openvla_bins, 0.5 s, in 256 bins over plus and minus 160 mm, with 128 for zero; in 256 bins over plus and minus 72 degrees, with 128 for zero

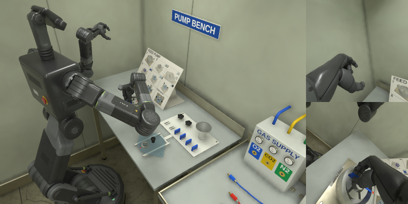R -154 -9 1369, 1 82 58, -60 -45 66, 3, tips 14 36 125, 23 55 125, 4 54 125, -11 43 56, -22 42 51. L -287 -442 1420, 51 19 84, 14 95 -30, 34, tips 15 -13 124, 15 -81 126, 6 -43 74, -10 -41 66, -21 -39 60. Base. Camera 910, 0 -81 -59

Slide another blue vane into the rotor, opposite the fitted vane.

128 135 133 128 128 128 0 128 128 128 128 128 128 128 128 128 128 128 128 128 128 128 128 128 128 128 128 128 89 128 128 128 128 128 128 128 128 128 128 128 128 128 128 128 128 128 128
